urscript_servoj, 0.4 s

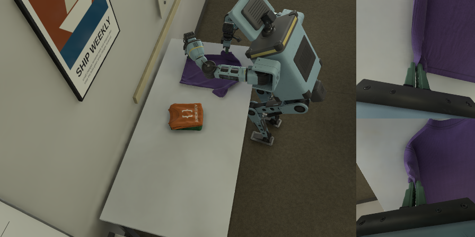R joints 127 13 -77 109 -86 99 -97, 419 9 91, -1 4 -100, -23 97 4, 4. L joints 119 15 -73 60 75 -92 56, 682 104 32, 11 -7 -99, -21 97 -10, 5. Torso joints 250. Base. Camera -148 1505 1638, 33 -45 -83, -88 -47 -10
servoj([2.2083, 0.2349, -1.3518, 1.9008, -1.4966, 1.7358, -1.7002]) # right
rq_move(246) # right
servoj([2.0812, 0.2541, -1.2748, 1.0540, 1.3064, -1.6039, 0.9782]) # left
rq_move(244) # left
set_torso([0.250])
set_base([0.000, 0.000, 0.0000])

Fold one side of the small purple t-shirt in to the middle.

servoj([2.2461, 0.1296, -1.3199, 1.8166, -1.4637, 1.7440, -1.6682]) # right
rq_move(240) # right
servoj([2.0599, 0.3340, -1.2371, 1.1564, 1.3185, -1.5722, 0.9838]) # left
rq_move(241) # left
set_base([0.000, 0.000, -0.0001])
